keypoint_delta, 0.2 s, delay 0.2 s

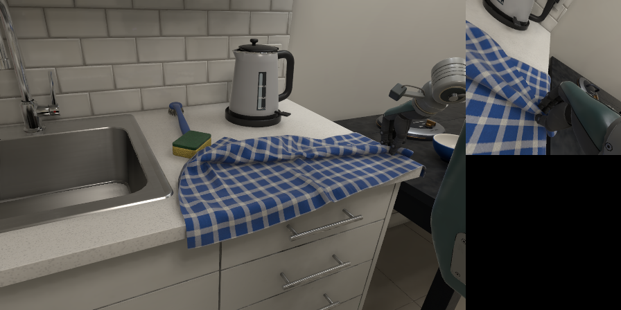R 414 335 753, 0 100 0, -17 0 99, 6, tips 16 34 125, 21 55 126, 4 55 126, -12 56 122, -28 57 109. Camera 354, 2 44 90, 100 -3 0

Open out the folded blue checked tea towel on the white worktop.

R500500500499500506501500494t499508499i500492498m500492499r500492500l500492500
